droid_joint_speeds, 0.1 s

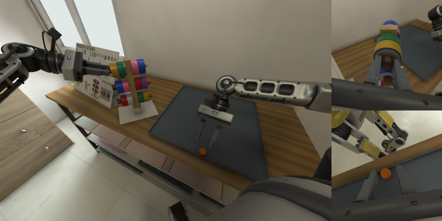R joints 69 81 -81 117 -56 83 -91, 270 -248 65, -40 54 -74, 84 54 -6, 38. L joints 79 23 -59 55 -53 69 -78, 598 16 244, 5 -94 -34, -97 3 -24, 22. Torso joints 335. Base. Head -23 42. Camera 117 -33 415, 69 -29 -67, -39 -92 0

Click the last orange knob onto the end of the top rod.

[-0.02, 0.07, 0.00, 0.12, -0.13, -0.06, -0.16, 0.66, 0.00, 0.00, 0.00, -0.01, 0.00, 0.00, 0.00, 1.00, 0.000, 0.000, 0.000, 0.00, 0.00, 0.00]
